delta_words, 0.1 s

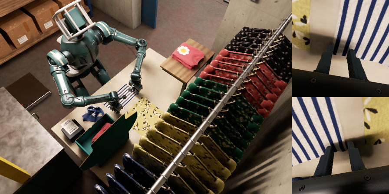R -188 1477 810, 1 100 0, 75 0 -66, 29. L -43 1477 993, 0 100 0, -76 0 65, 29. Base. Camera 1501, 2 84 54, 100 -3 0

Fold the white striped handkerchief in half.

R right 1 down 3 near 1 close 5 L down 4 near 1 tipaway 0 B500500500
